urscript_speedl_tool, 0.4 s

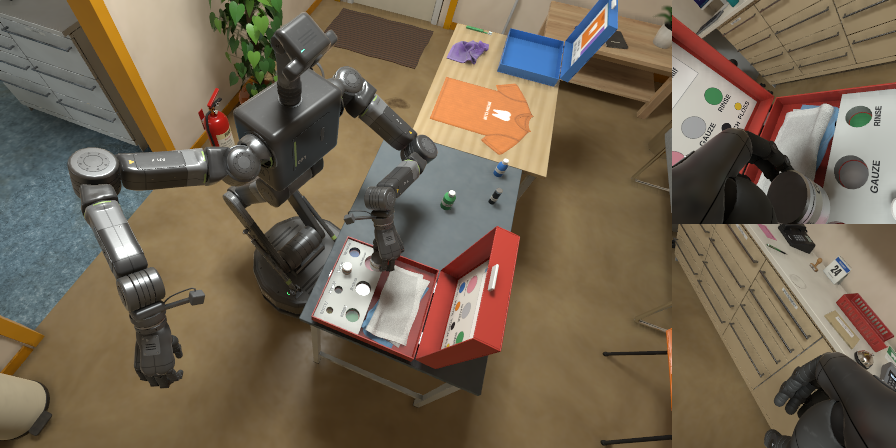R -330 887 166, 1 100 0, 12 0 -99, 24, tips 15 27 124, 21 67 125, 4 66 125, -12 67 122, -28 69 109. L 177 1050 509, 0 100 0, -36 0 93, 41, tips 15 -11 124, 24 -68 126, 6 -66 125, -10 -43 56, -22 -42 51. Base. Camera 1949, 3 85 52, 100 -3 0

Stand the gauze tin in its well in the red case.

speedl(in_tool([0.000, 0.000, 0.000, 0.00, 0.00, 0.00]), a=5) # right
rq_move(191) # right
set_thumb([0.000, 0.000, 0.000]) # right
set_index([0.000, 0.000, 0.000]) # right
set_middle([0.000, 0.000, 0.000]) # right
set_ring([0.000, 0.000, 0.000]) # right
set_little([0.000, 0.000, 0.000]) # right
speedl(in_tool([0.117, -0.058, 0.094, 0.00, -0.01, 0.16]), a=5) # left
rq_move(184) # left
set_thumb([0.000, 0.000, 0.000]) # left
set_index([0.000, 0.000, 0.000]) # left
set_middle([0.000, 0.000, 0.000]) # left
set_ring([0.000, 0.000, 0.000]) # left
set_little([0.000, 0.000, 0.000]) # left
set_base([0.000, 0.000, 0.000])
